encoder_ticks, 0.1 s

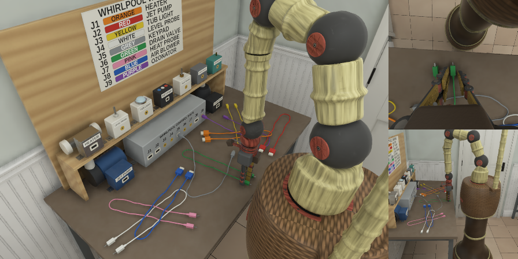R joints 43 25 51 109 2 -6 145, 269 -220 865, -1 0 -100, 15 99 0, 24. Torso joints 413. Base. Camera 147 568 1777, 31 -70 -64, -92 -40 -1
2534,2334,2631,3293,2065,1982,3693,24,413,0,0,2048

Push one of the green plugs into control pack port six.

2535,2344,2637,3283,2062,1974,3695,24,413,0,0,2048
